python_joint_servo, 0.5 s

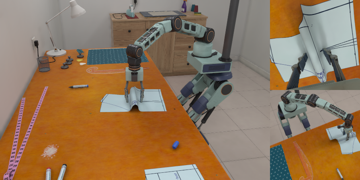R joints -29 66 15 45 -14 70 -40, 592 389 22, 1 0 -100, -99 16 -1, 67. Torso joints 274. Camera 801 1639 703, -15 -88 -44, -99 17 0
arm.servo_j([-0.510, 1.146, 0.257, 0.787, -0.250, 1.224, -0.706])
arm.gripper.move(0.067)
torso.move(0.274)

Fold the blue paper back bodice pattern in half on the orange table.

arm.servo_j([-0.510, 1.115, 0.260, 0.776, -0.246, 1.265, -0.709])
arm.gripper.move(0.042)
